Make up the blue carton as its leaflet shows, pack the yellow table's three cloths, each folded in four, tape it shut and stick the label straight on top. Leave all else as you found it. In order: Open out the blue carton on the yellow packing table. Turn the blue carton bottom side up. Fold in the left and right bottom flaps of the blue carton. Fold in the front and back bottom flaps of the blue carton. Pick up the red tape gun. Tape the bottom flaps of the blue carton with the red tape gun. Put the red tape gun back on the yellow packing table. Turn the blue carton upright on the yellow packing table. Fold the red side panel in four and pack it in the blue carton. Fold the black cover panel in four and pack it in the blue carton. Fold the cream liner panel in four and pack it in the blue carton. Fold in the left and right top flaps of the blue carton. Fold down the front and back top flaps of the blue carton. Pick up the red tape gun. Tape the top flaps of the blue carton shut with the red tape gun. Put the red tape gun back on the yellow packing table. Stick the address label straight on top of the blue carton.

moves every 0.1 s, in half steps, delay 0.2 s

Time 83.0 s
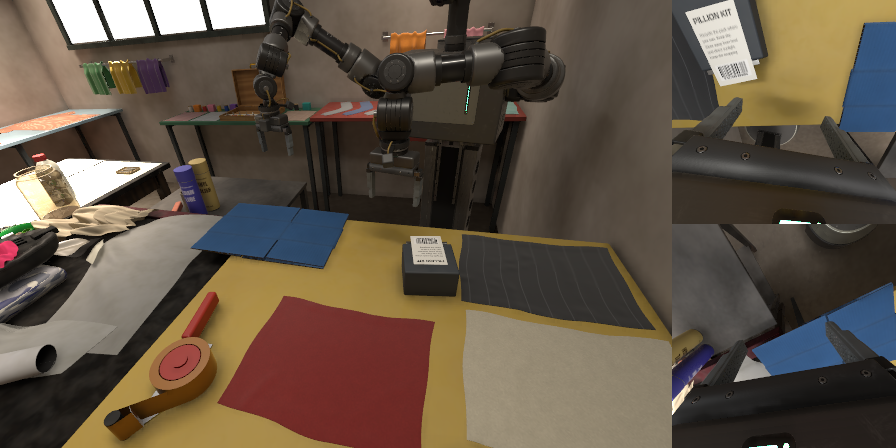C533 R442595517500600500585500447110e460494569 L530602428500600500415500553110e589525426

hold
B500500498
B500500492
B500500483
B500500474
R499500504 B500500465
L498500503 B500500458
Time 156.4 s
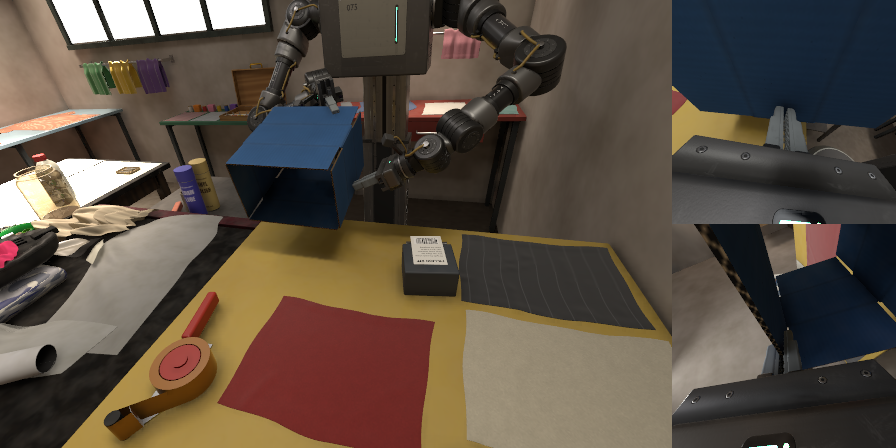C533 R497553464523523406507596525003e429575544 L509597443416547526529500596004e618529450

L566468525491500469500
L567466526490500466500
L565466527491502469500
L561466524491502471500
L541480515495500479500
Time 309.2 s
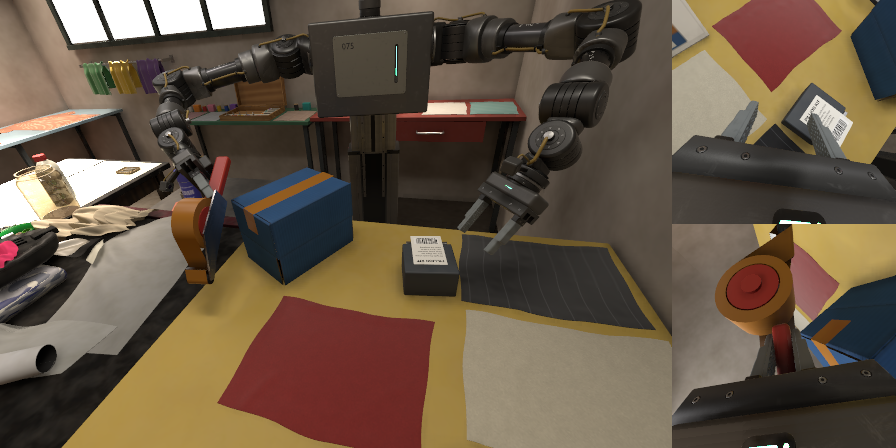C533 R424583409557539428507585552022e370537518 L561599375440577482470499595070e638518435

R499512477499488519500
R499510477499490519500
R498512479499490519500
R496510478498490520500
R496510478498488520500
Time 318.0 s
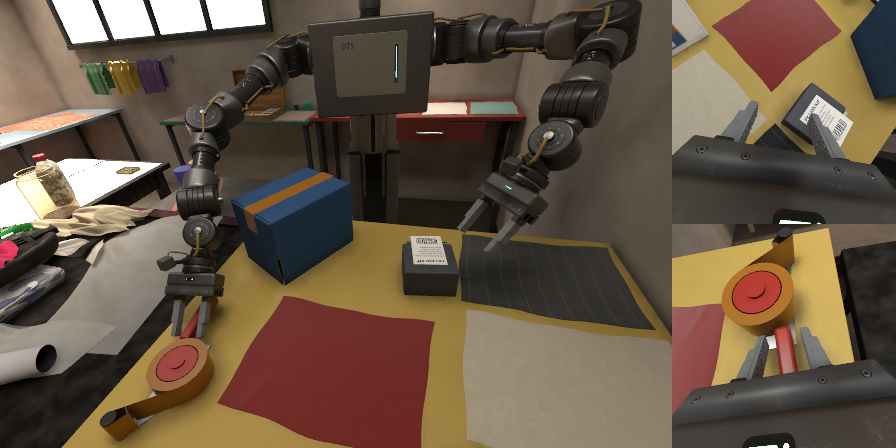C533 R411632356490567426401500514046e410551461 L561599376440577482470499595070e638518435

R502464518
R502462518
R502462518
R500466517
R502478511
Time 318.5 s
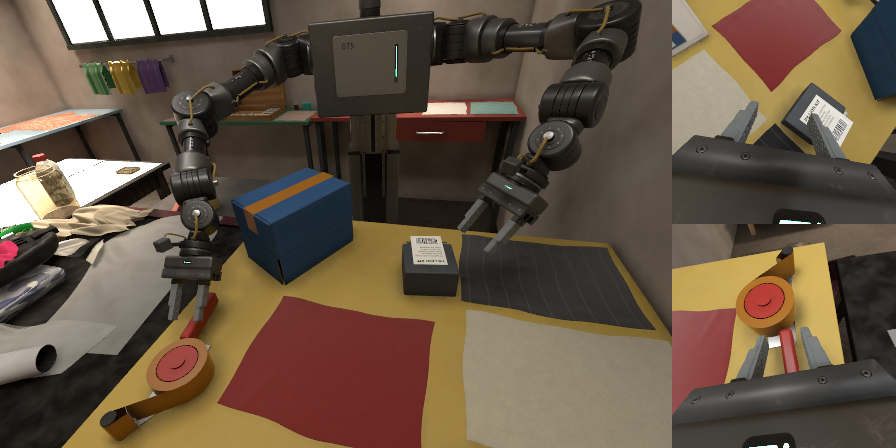C533 R411622360489567426401500514046e401544464 L561599376439577482470499595070e638518435

hold
hold
hold
hold
hold
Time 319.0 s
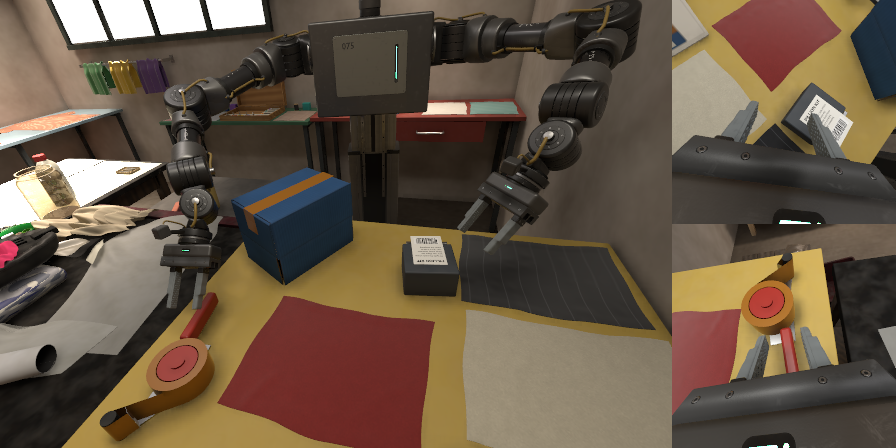C533 R411619362490567426401500514046e399542466 L561599376440577482470499595070e638518435

R500500500
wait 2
R497492518501506488524 L488500506500506503500
R493484537503510475500 L473500513502510504500
R491480547503514468500 L466498517501512506500
R492482546503514468500 L466496517501512506500
R493482547503514468500 L468498517501514506500
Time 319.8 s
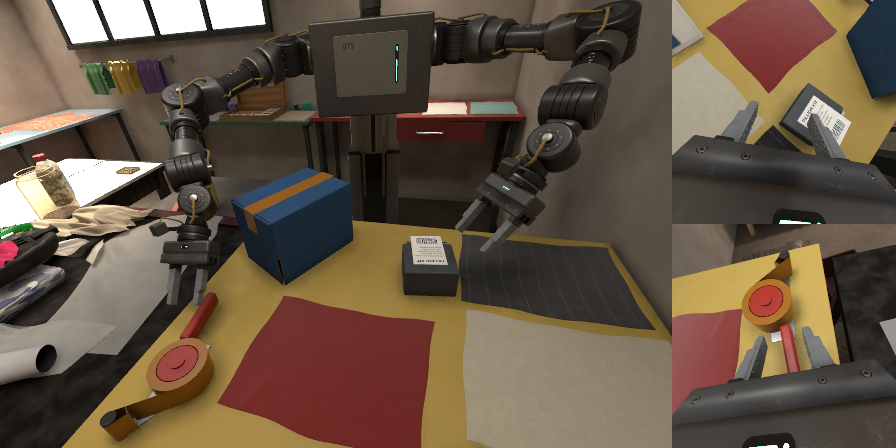C533 R410617366494569428402510519064e394541471 L558599377437576485474497597070e636519434

R495480545504514466500 L470500515501514506500
R493482544504514466500 L470500515501512506500
R493482544503514468500 L468500517501512506500
R492482546503514468500 L468498517501512506500
R493478544503514468500 L468498517501514506500
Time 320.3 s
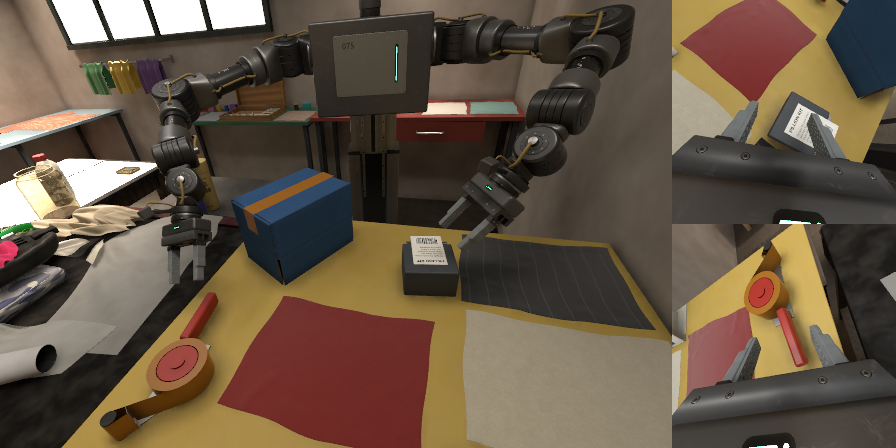C533 R409612378505571430413537532070e384539483 L550599381432573493485496599070e633521433

R493480544503512468500 L470498515501514506500
R496484546505512469500 L470500515501512506500
R495488548505514469500e475488549 L468500517501512506500
R495490551507514470500 L468498517501512506500
R494492553507514470500 L468498517501514506500
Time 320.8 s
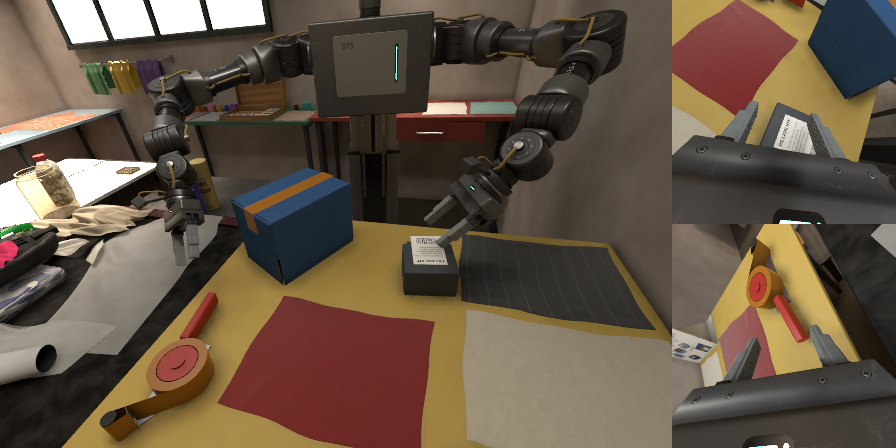C533 R407607390516571431431558543070e377537495 L541598385429570502497495600070e628523431

R496494554508516471500 L470498515501514506500
R496496554507516473500 L470498515501512506500e477500491
R497496552505514472500 L470498515502512504500
R496496554507514470500 L468498517504512505500
R496496554507514470500 L468498517503512507500
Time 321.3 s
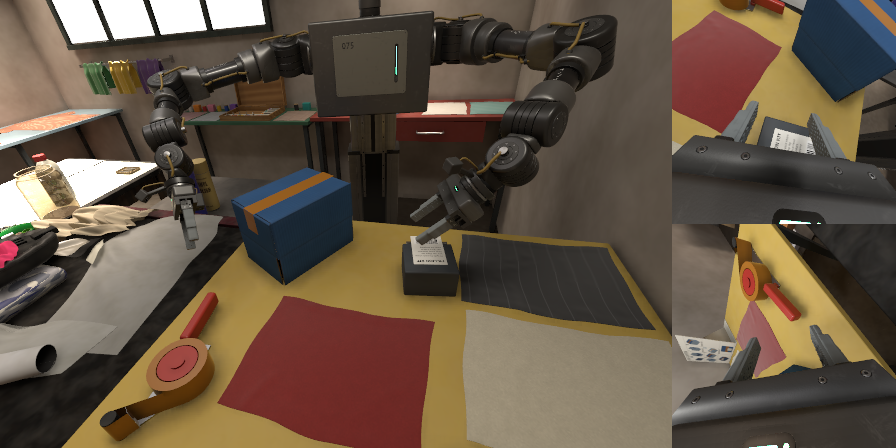C533 R405606403524570433454569555070e372535508 L533598389426566511509494599070e622523428

R495494551505514472500 L470498515501512506500
R496494554507516470500 L471500516501514506500
R499494553507516470500 L468500517501514506500
R505496555508514471500 L468500517501512506500
R512500555508514471500 L467500518501514506500
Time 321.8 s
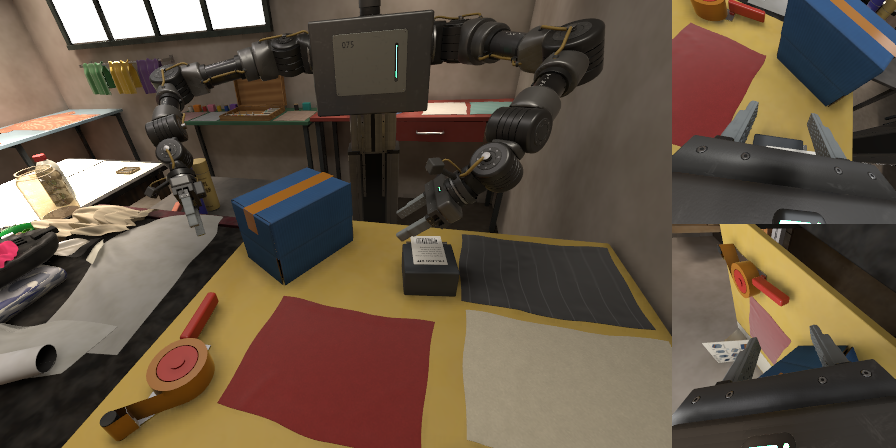C533 R404604417533566433481574564070e369533521 L525598393425563520520493598070e616526426

R518500557509516470500 L466502517501514506500
R525504557509516470500 L464504519503516507500
R528504557509514470500 L464506519503516507500
R531504557511514468500 L464506519503516507500
R531502557511514468500 L464506519500514507500
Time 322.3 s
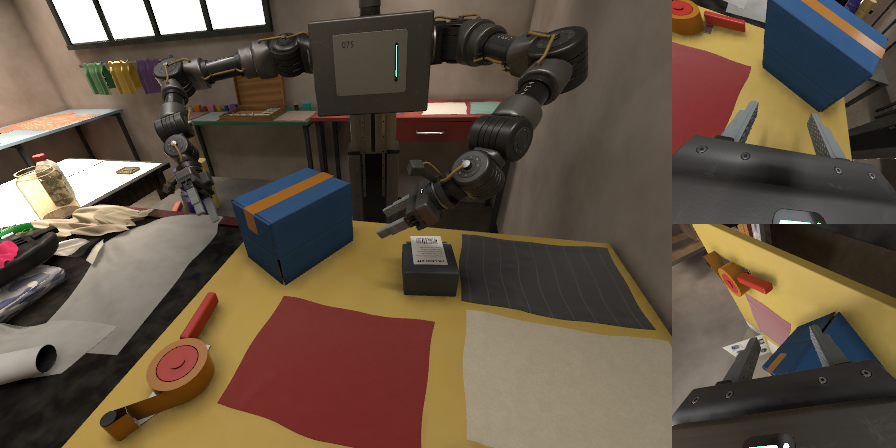C533 R408605431540562433510570570070e367530532 L516598397425558531533493594070e607529425

R532502558512516469500 L464506519500514507500
R532504558511514471500 L464506519501514506500
R533504553509514470500 L464506519503516507500
R532504548511514468500 L464508519503516507500
R536504536512514469500 L464510519503516507500
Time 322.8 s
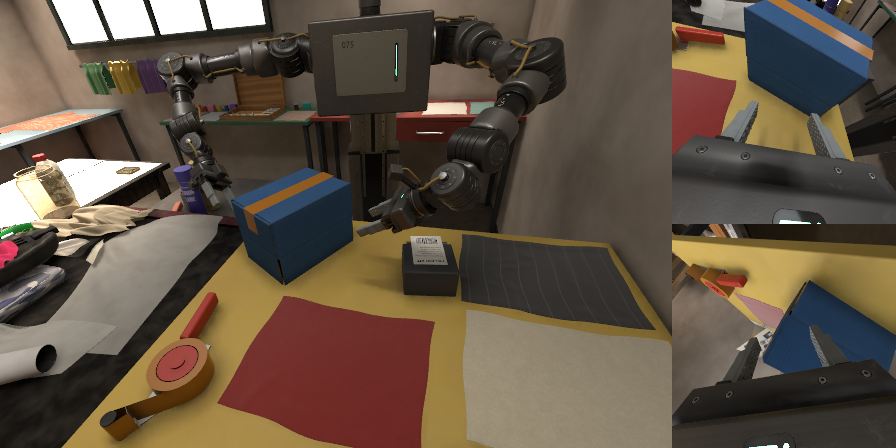C533 R416605446547557433537557574070e367527541 L507600402426554541546494589070e596532424

R541504529514512470500 L464512519501514506500
R544504521513510472500 L464514519500514507500
R546504515513510472500 L464514519500516507500
R547506514513508472500 L464516519503516507500
R545504513514508470500 L464514519503514507500
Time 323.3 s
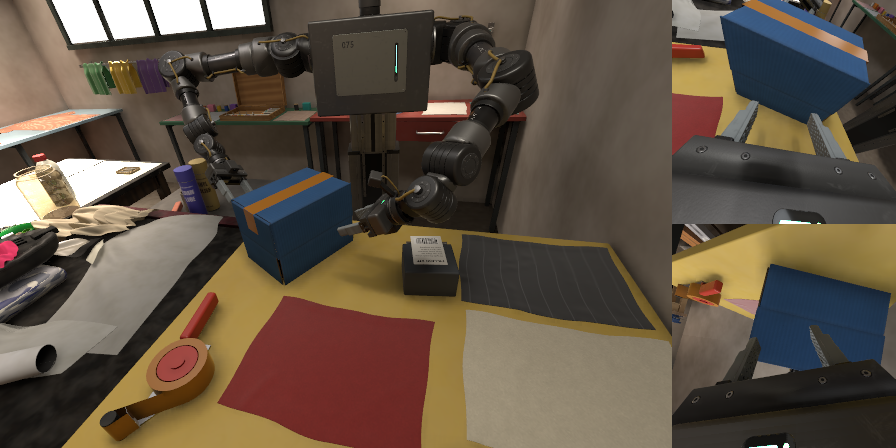C533 R426606454554551433557536574070e367528541 L498603407430549552558497581070e583538425

R544504514515510472500 L464516519503514507500
R544504514514510473500 L466516517501516506500
R547504514513510472500 L464516519501516506500e434536524
R542504513513510472500 L467514518501514506500e439538527
R527502507508506481500 L479508512
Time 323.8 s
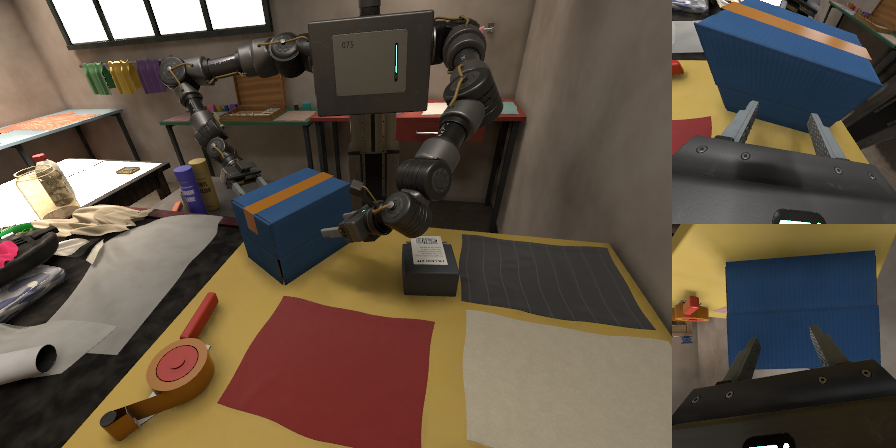C533 R437608457560545434570511571070e368532538 L489607411435544563569499572070e566545429

L492502504500504503500
hold
R502500501 L502500501
hold
hold
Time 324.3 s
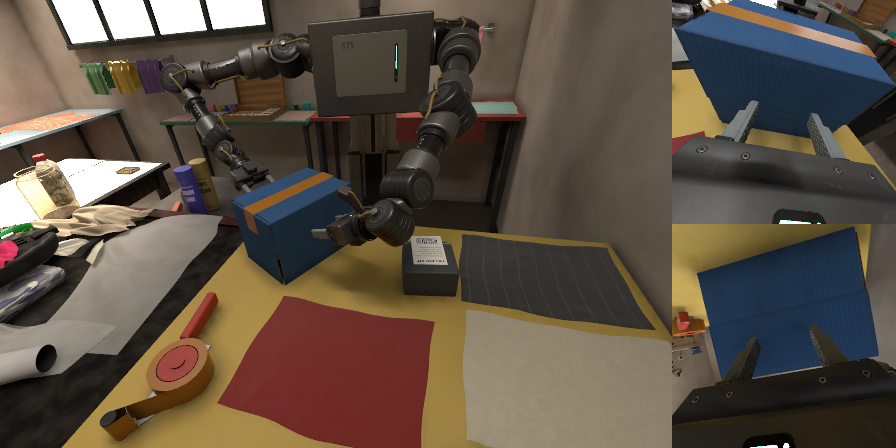C533 R442608458562542434573500569070e368534537 L485608413438542566573500568070e560549432

R510500490 L491500509
R518498481 L483500517
R522498476 L478500524
R521500478 L481500523
R516500484 L487500515
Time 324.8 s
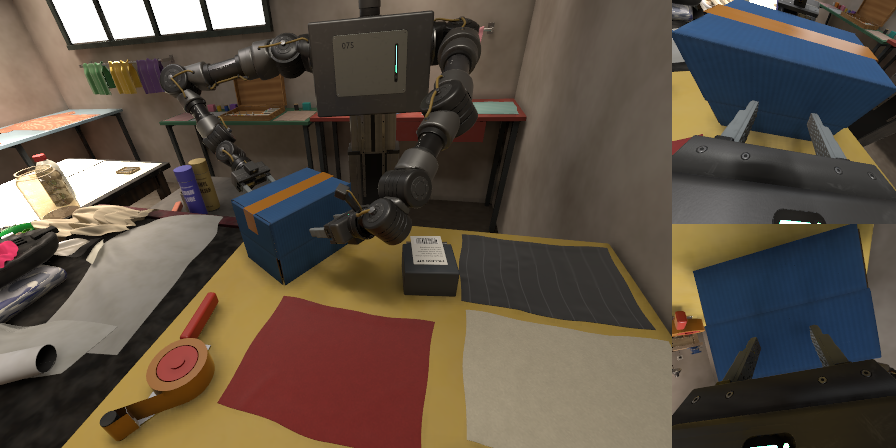C533 R445608456562542434573500569070e368537535 L482608416438542566573500568070e561548432

R510500490e499504487 L491498509
R505500493e498498489 L495498507
R503500495 L495498507500500500500
R505500493
hold
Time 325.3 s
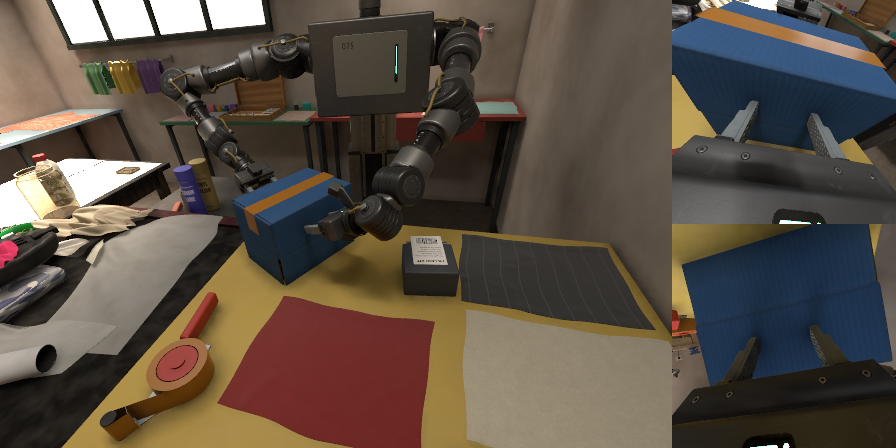C533 R447608453562542434573500569070e368538532 L480608418438542566573500569070e562547431

L494500508
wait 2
R505484496 L494486508
R505470496 L494470508
R505458496 L495460507
R505458496 L495460507
